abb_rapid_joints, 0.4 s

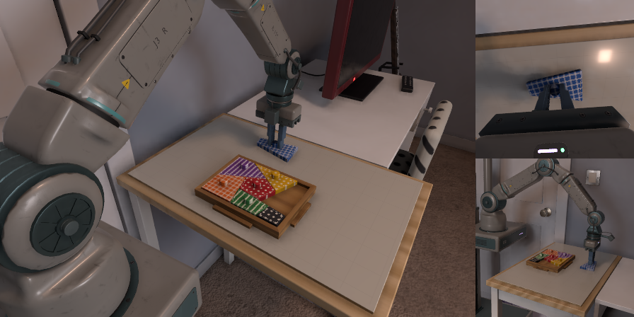R joints 2 51 -3 84 4 45 -1, 651 -40 33, 0 0 -100, -10 -99 0, 18. Torso joints 482. Camera -45 -314 501, 71 40 -58, 49 -87 0
MoveAbsJ [1.8,51.1,-3.3,84.3,3.8,44.6,-0.5], vmax, fine, tool0;
g_MoveTo 18.4;
Set_torso [481.7];

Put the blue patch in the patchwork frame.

MoveAbsJ [1.5,47.6,-4.9,87.3,5.2,45.2,3.6], vmax, fine, tool0;
g_MoveTo 12.4;
